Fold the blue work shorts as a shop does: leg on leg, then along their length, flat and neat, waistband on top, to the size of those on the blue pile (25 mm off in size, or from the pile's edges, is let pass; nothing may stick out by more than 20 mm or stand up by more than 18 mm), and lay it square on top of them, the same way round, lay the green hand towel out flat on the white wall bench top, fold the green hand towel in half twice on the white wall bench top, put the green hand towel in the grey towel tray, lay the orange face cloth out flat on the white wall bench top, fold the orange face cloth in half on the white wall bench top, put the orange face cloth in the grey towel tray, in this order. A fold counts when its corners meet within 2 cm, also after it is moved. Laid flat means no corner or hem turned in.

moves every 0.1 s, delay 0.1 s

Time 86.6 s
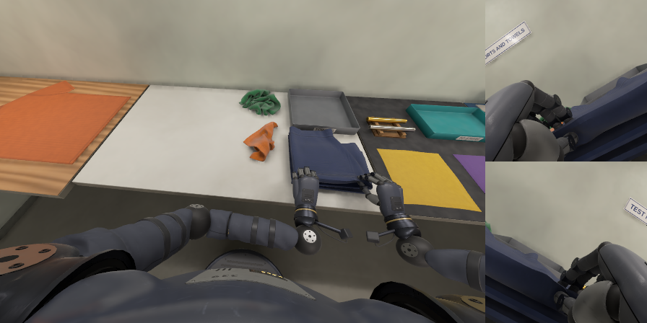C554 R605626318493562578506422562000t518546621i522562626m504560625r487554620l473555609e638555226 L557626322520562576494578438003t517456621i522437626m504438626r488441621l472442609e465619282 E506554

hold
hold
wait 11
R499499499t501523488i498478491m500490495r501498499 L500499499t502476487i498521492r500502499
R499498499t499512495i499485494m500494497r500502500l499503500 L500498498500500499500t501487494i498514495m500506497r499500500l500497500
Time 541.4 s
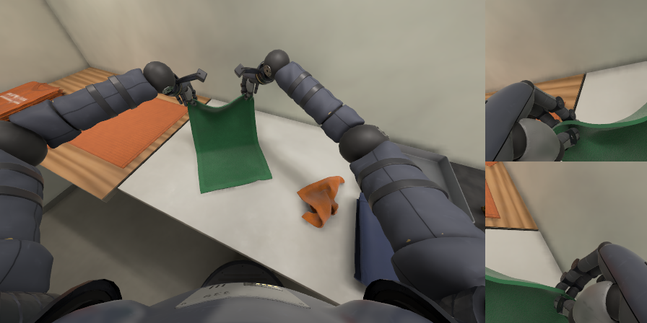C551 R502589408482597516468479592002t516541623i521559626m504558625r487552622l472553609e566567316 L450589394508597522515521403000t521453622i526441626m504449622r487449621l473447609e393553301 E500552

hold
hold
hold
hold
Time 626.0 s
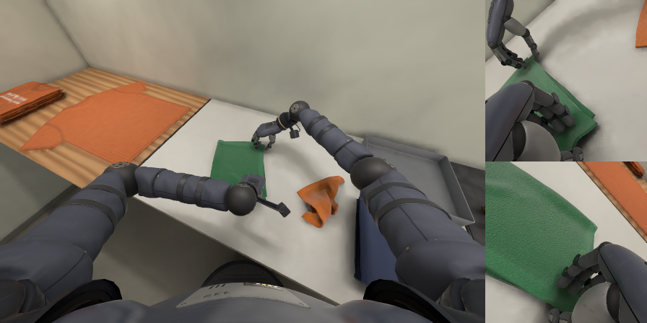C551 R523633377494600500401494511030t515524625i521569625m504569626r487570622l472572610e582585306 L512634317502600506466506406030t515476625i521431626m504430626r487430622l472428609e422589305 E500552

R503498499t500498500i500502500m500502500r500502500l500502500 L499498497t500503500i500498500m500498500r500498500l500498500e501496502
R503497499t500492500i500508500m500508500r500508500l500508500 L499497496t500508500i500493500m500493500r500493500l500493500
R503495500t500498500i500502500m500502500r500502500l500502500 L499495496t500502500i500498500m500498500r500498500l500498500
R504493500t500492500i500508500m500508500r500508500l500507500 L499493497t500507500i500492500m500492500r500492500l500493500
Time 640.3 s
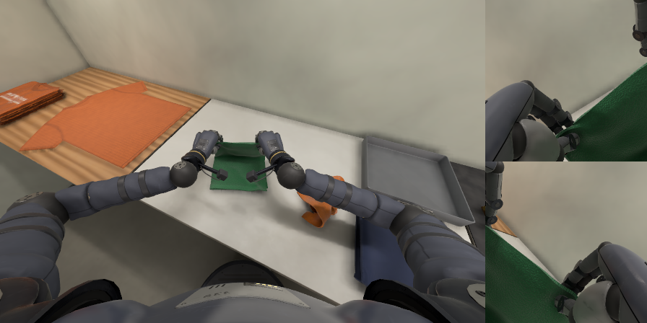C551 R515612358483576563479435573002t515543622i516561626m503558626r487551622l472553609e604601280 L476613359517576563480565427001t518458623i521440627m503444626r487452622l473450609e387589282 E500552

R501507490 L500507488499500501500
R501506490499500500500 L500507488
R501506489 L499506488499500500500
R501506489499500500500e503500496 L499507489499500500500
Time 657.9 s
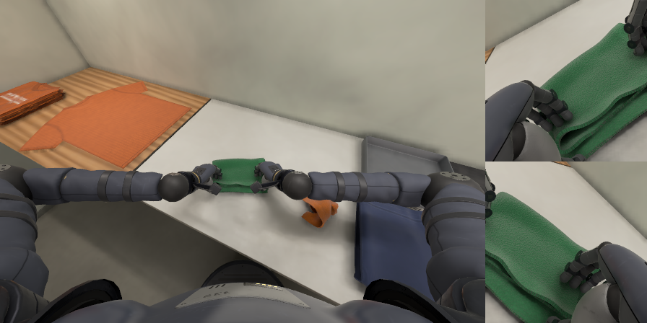C551 R516634332480597511479485597042t515518624i521575625m504575625r487576622l472578609e611579291 L474634329520598508480512403042t515482624i521425625m504425626r487424622l472422609e382569288 E500552

R500500502502500500500t503535489i499482496m500490498r500494500l500495500 L500500502502500500500t502469491i499516496m500510497r500505500l500505500
R499501502502500500500t503530488i499482495m500489497r500494500l500495500 L501500502502500500500t503469489i499517496m500511498r500504500l500504500
R499501502502500501500t501517493i500488497m500490498r500493500l500493500 L501500503502500500500i500514496m500510498r500505500l500505500
R500500502503500501500t500507498i500491498r500493500l500493500 L500500503502500499500t501488495i500511497m500508499r500506500l500506500
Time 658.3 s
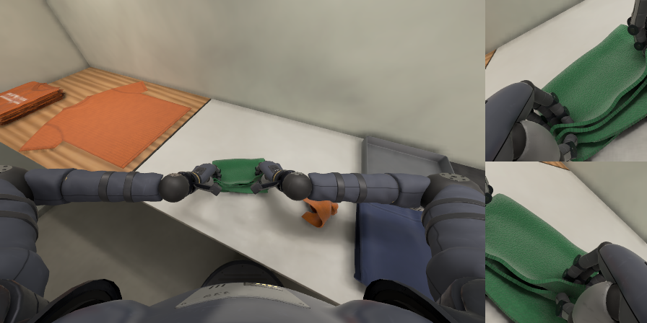C551 R516634333480597514479482596003t517546618i520562623m504565623r487569622l472571609e611580290 L475634330520598510480514403004t517455618i520437623m504434623r487431622l472429609e383570288 E500552

R500500502503500500500t500504499i500492499m500496500r500494500l501494500 L500500502502500499500t501491497i500511498r500506500l500506500
R499500502503500500500t499501501i500494499r500495499l501495500 L500500502502500500500t500495499i500509499m500505500r500505500l501505500
Rt499497502i500496500m500498501r500496499 L500500502502500500500t499499501i500507499m500503500r500504500l501504500
R500501501501500501500t499495503i500497500m500499501r500496500l500497500 Lt499502501i500505499m500503500r500504500l500504500
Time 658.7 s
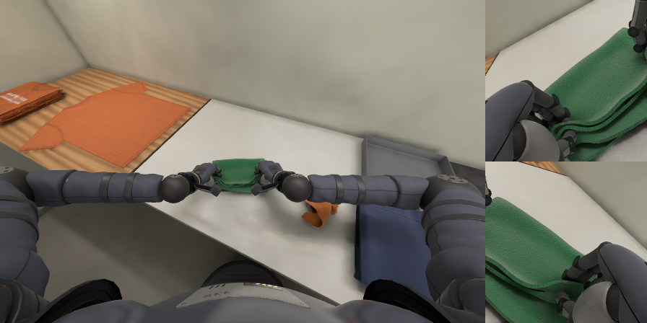C551 R516634334479596518479478595002t517544619i521561624m504562623r487562622l473563609e611581290 L475634331520597513480517404003t517456619i521438624m504438624r487438622l472436609e382571288 E500552

Rt499494503i500499500l500497500 Lt499504502i500504499m500502500r500504500l500504500
Rt499495502r500497500 Lt499505502i500502500
Rt499495502i500500501r500497500l500498500 Lt499505502i500500501
Rt499496501i500501501 Lt499505502m500500501
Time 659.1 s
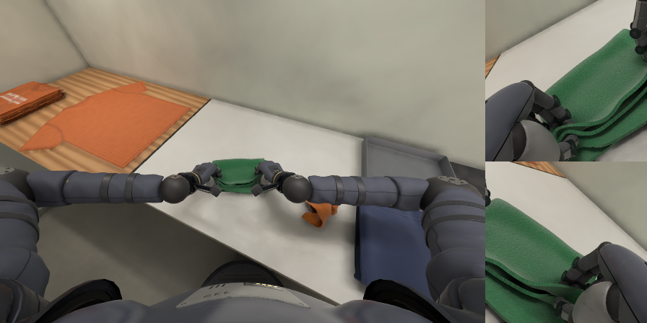C551 R516634335478596518480477595008t516538623i521560624m504561624r487558622l473560609e611581289 L475634332521597514480518404007t517462622i521440625m504439624r487442622l472441609e382571287 E500552

Rt499496501l500499500 Lr500501500l500501500
R500501500m500500501r500498499l500499500 Lt499503501
Lm500501500r500502500l500501500
Ll500501500
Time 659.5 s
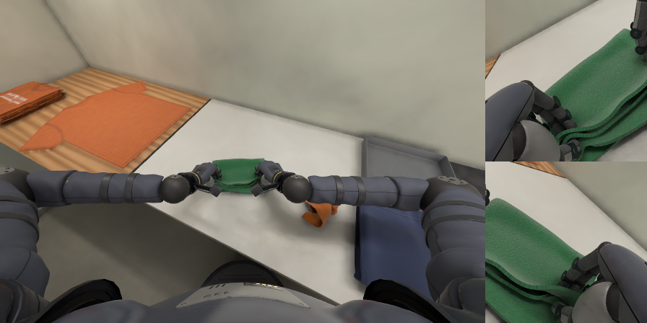C551 R516634335478596518480477595012t515534624i521560625m504560625r487556621l473558609e611581289 L475634332520597514480518404011t516466624i521440625m504439625r487444622l472442609e382571287 E500552

Lt499501500
hold
R500500501500500499500
R499498503502500497500 L501499502504500502500
R498496505504501495500t500499500 L502497504509499504500i500499500
R499496503509501496500t500498500i500502500m500502500r500502501l500502500e495502504 L502496502513499503500t500502500i500498500m500499500r500497500l500498500
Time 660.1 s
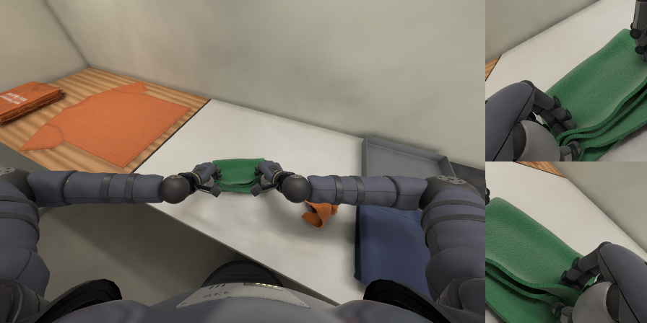C551 R515633335481596520479476595012t515534624i521560625m504560625r487556621l473558609e609582291 L475633332518597518479522405012t515467624i521440625m504440625r487445622l472442609e383572288 E500552

R500498501513500499500t500497500i500503500m500503500r500506501l500506500 L501495499515500501500t500503500i500497500m500497500r500494500l500494500
R500498499516500500500t500493500i500507500m500507500r500512500l500508500 L501496497516500500500t500507500i500493500m500492500r500492500l500489500
R500498498516500500500m500507500r500511500l500508500 L501497497517500500500r500491500l499489500
R499498499516500500500i500505500l500508500 L500498498516500500500r500492500l500492500e501512495
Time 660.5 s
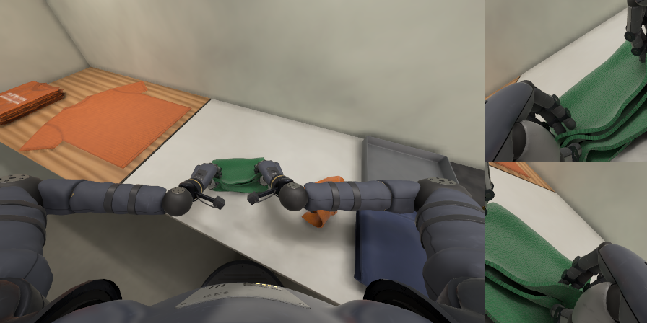C551 R515632336483591539479458588021t515529624i521565625m504565625r487564622l473565609e609586288 L475631333517591539479542412021t515472624i521435625m504435625r487438622l472435609e384579285 E500552

R500499501515500500500m500502500l500505500 L500499499514500500500
R500500502512500500500 L500499500512500500500
R500500503510500500500 L500499500510500500500t500501501
R500499503 L500499500506500500500
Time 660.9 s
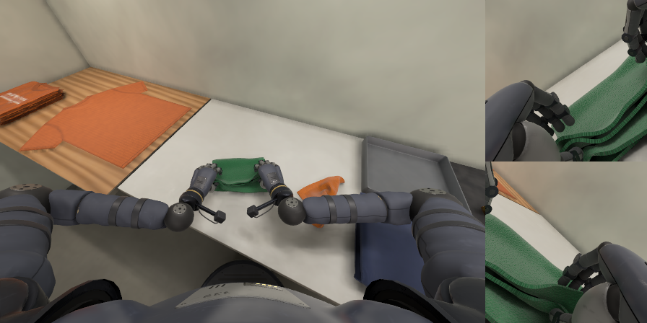C551 R515631337483581556479442578028t515526624i521568625m504568625r487569622l473571609e608591286 L475630333516581556479559422027t515474624i521432625m504432625r487432622l472429609e384583283 E500552

R500500504502500500500
L500501501
hold
hold
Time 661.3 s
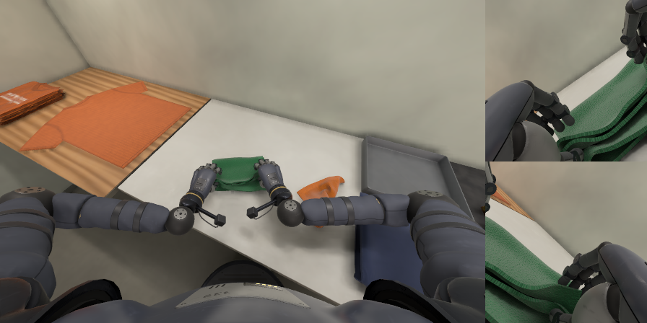C551 R515631339483579559479439576028t515526624i521568625m504568625r487569622l472571609e608591286 L475630333516579559479561424028t515475625i521432625m504432625r487432622l472429609e384583283 E500552

hold
hold
hold
R500500500497500500500r500497500l500497500e501495503 L500500500498500500500t500498500r500504500l500504500
R501501500494500500500t500506499i500497499m500498499r500495500l500495500e501493504 L500501500495500500500t500492498i500503499m500502499r500505500l500506500
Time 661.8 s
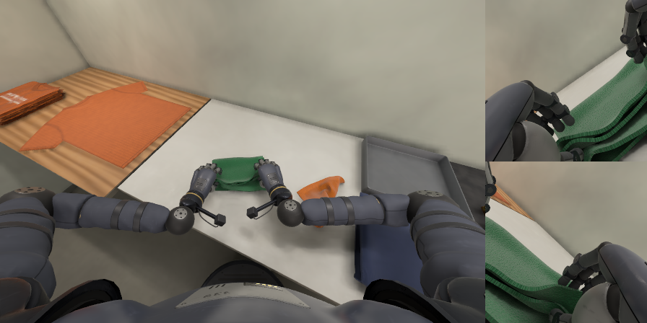C551 R515631339483579558479439577028t515526624i521568625m504568625r487569622l472571609e608590286 L475630333516579559479561423028t515475625i521432625m504432625r487432622l472429609e384583283 E500552

R501501499494500500500t500501500i500498500m500497500r500496500l500497500 L499502499494500500500t500496500i500502500m500503500r500503500l500503500
R501502498495500500500t500502501i500497501m500496501r500494500l500495500 L499502498495500500500t500495500i500504500m500504500r500505500l500505500
R500501498497500500500t500501501i500498501m500497501l500496500 L499501498496500500500m500503501
R500501498498500500500t500506501i500493500m500495500r500494500l500495500 L499502498497500500500t500497500i500503500m500504500r500505500l500505500
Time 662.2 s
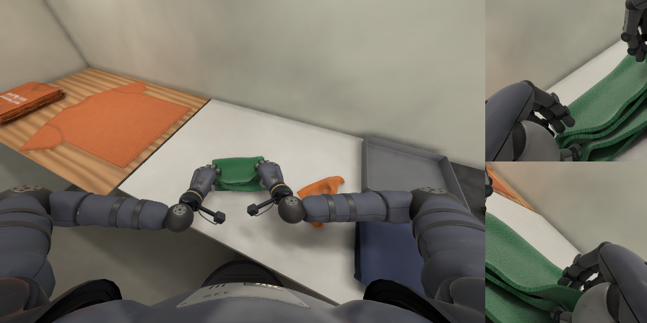C551 R516632338483584552479446581023t515528624i521566625m504565625r487563622l472565609e609589287 L475632333517584552479555419019t515470624i521435625m504435625r487437622l472435609e384582284 E500552

R501502498t500504500m500494500l500496500 L500502498t500496500i500504500m500505500r500504500l500504500
R501502498499500500500t500505500i500494500l500497500 L500502497t500496500m500505500
Rt500504499i500498500m500499500r500497500l500496500 Lt500496500i500504500m500505500
R500500499t501514496i500494498m500497498r500497500l500496500 Li500504500
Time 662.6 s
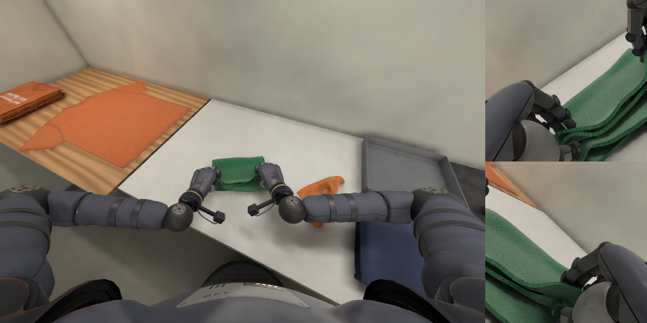C551 R516633337483585550479447582011t515533624i521559625m504559626r487558622l472560609e609589286 L475632332517585551479553418011t515466624i521439625m504440625r487442622l472440609e384582283 E500552

Rt500502500i500496500m500496500r500496500 Lt501487495i500506498m500503498r500503500l501503500
Rt500502501i500496500m500495500r500494500l500494500 Lt503474489i499513495m500507497r500504500l501504500
Rt499496501r500494500l500494500 Lt504466483i499517493m501509496r500504500l500504500
Ri500494500m500495500r501494499l500494500
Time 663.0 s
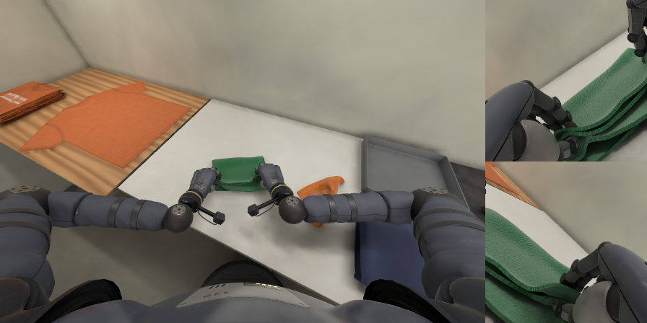C551 R516633337483585550479447582005t515536624i521556626m504556626r487553622l472555610e609589286 L475632332517585551479553418002t516460623i521443624m504443624r487445622l473443609e384582283 E500552

Rm500495500r501495499l501495500 Ll500501500
Ri500494499m500495500 Lm500510496r500501500l500501500
Ri500493498m500494499 Lt504470483i498518492r500501500l500502500
Rt501511497m500497498 Lr500502500
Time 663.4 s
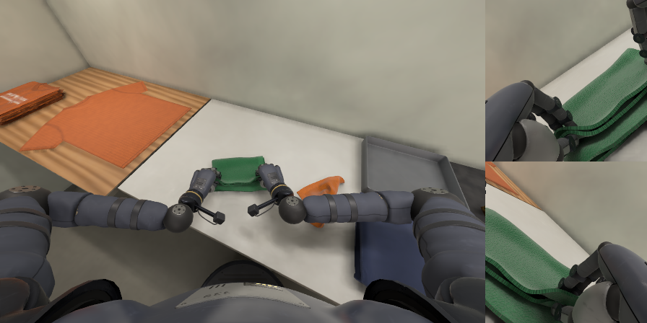C551 R516633337483585550479447582004t515533625i521551626m504551626r488547621l473549610e609589286 L475632332517585551479553418001t516458623i522442625m504443625r487447622l472445609e384582283 E500552

Rt502525491i499487495m501494496 Lt504469483
Rt504537483i497481491m501491494
Rt505537482i497480490 Lm501511495
Rt505537482i496480490m501489494 Li501519492
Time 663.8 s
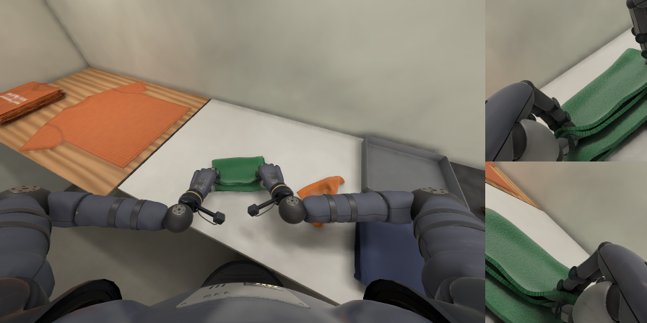C551 R516633337483585550479447582000t515536624i523549625m504551625r488547621l473549610e609589286 L475632332517585551479553418001t515458623i519442625m504443625r487448622l472446609e384582283 E500552

Rm502488494
hold
Ri498478489
hold
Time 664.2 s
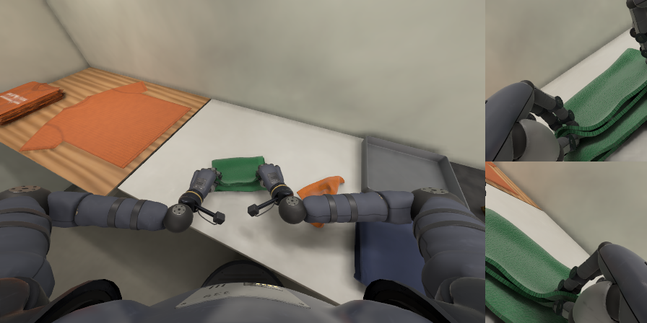C551 R516633337483585550479447582000t515537624i521550626m508552626r488547621l473549610e609589286 L475632332517585551479553418000t517458623i525443625m505443625r487448622l472446609e384582283 E500552

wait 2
R499495498501500500500 L499497500
R498490497 L499493501501500500500
R497488497501500500500 L499490501
R498487499501500500500 L500490502501500500500
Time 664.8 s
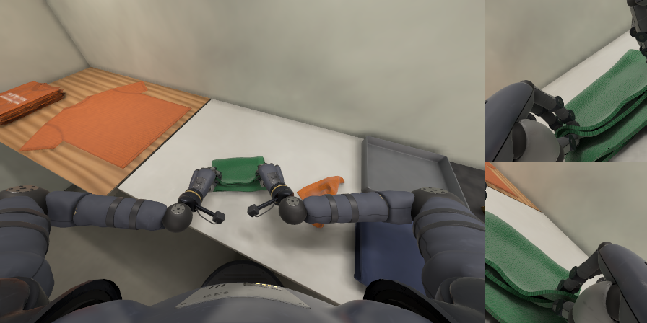C551 R515630336483584551479446582000t515537624i521550626m508552626r488547621l473549610e609589287 L475630332517584551479554418000t517458623i525443625m505443625r487448622l472446609e383581283 E500552

R499487501e500493505 L500489504
R500488503 L500488506
R500489504 L500489507e499491505
R500490505 L500489507
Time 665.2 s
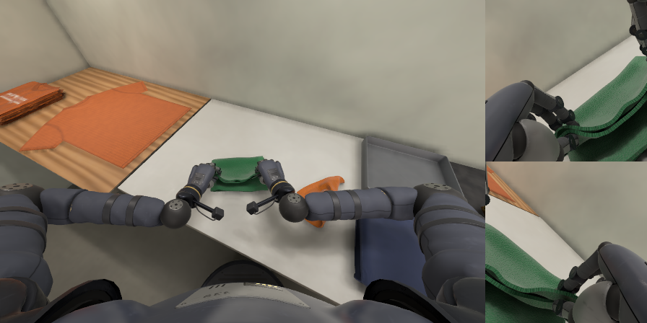C551 R515624337483584552479446581000t515537624i521550626m508552626r488547621l473549610e609586288 L474626334516584552480554419000t517458623i525443625m505443625r487448622l472446609e383578284 E500552

R500490506 L501489508
R500490506 L500489508
R500491506 L500490508
R500492505 L500491508
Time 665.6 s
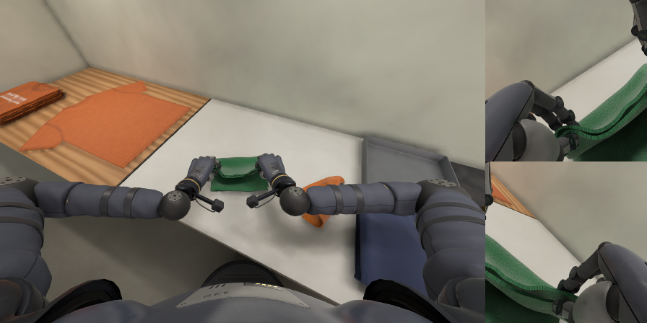C551 R515620339483584552479446581000t515537624i521550626m508552626r488547621l473549610e609584290 L474621337517584552479554419000t517458623i525443625m505443625r487448622l472446609e382575285 E500552

R500494503 L500494505
hold
hold
hold
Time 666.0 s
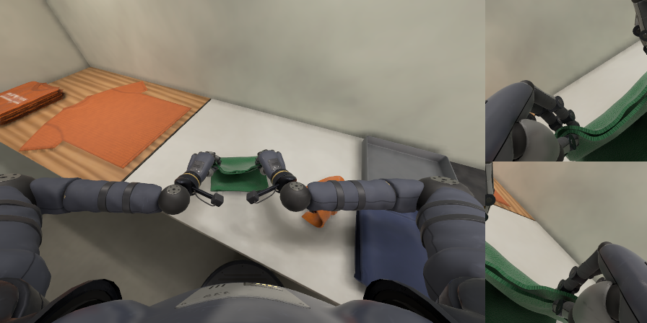C551 R515618340483584552479446581000t515537624i521550626m508552626r488547621l473549610e609583290 L475619339517584552479554419000t517458623i525443625m505443625r487448622l472446609e382574286 E500552

hold
R501494506501500500500 L499495504501500500500
R502487511 L498489509
R502485514501500500500e502488505 L498486512501500500500
R502486515502500500500e501488505 L498486512502500500500
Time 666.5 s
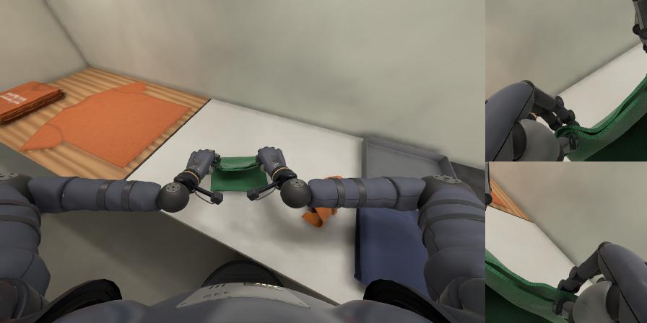C551 R515615344483584552479445581000t515537624i521550626m508552626r488547621l473549610e610580291 L474616341517583553480555419000t517458623i525443625m505443625r487448622l472446609e382572286 E500552

R502486515 L498487512
R501487515501500500500 L498488513501500500500
R501489517 L499490515e499490504
R501490518 L499490516e501490505
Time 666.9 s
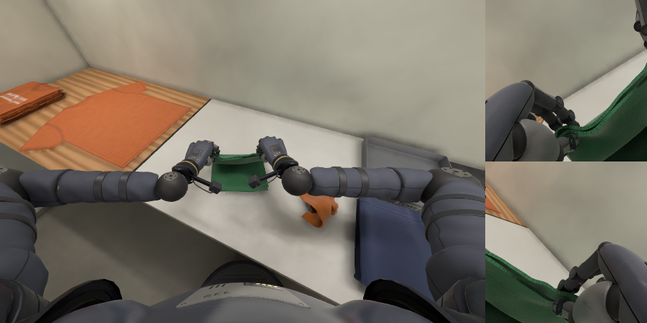C551 R516609350483582554479444580000t515537624i521550626m508552626r488547621l473549610e610576293 L473611347517582554480557420000t517458623i525443625m505443625r487448622l472446609e382569287 E500552

R501490518499500500500 L500491517499500500500e501491505
R500491518498500500500 L500491517498500500500e503490506
R500492519498500500500 L500491518498500500500
R500494520498500500500 L500493519498500500500
